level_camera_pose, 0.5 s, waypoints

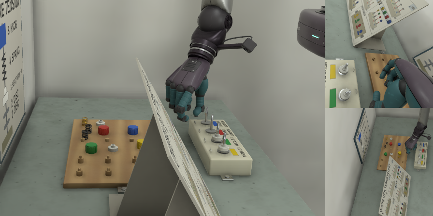R 80 345 1001, 0 100 0, -54 0 -84, 18, tips 17 24 107, 17 70 108, 7 43 74, -10 40 66, -22 39 59. Base. Camera 423, 2 30 95, 100 -5 0
R520586500500600500446500416018t500500500i500500500m500500500r500500500l500500500 B500500500

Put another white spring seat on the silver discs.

R479597498500600500467500406018i500501500
